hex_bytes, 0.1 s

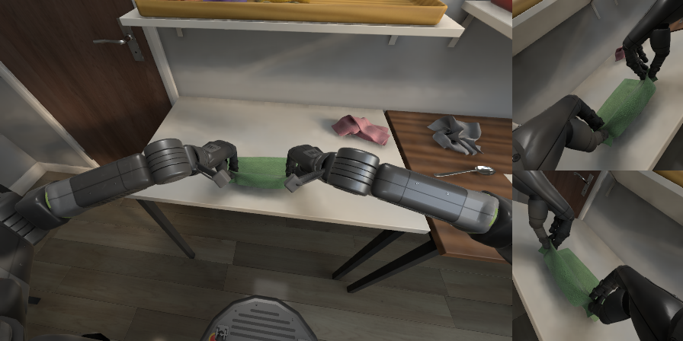R 94 456 347, -12 98 16, -32 -19 93, 2, tips 16 34 125, 23 51 126, 4 52 126, -12 49 122, -28 49 109. L -74 457 363, 16 98 14, -47 20 -86, 0, tips 21 -36 125, 22 -52 126, 6 -50 127, -13 -47 122, -28 -49 109. Base. Head 8 46. Camera 536, -1 78 62, 100 1 0

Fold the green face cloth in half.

7F382780D87583C7F0FFF8008008008008008008008008008008008008008008007F67F180A7A382F7D6FFF800800800800800800800800800800800800800800800800800800800800
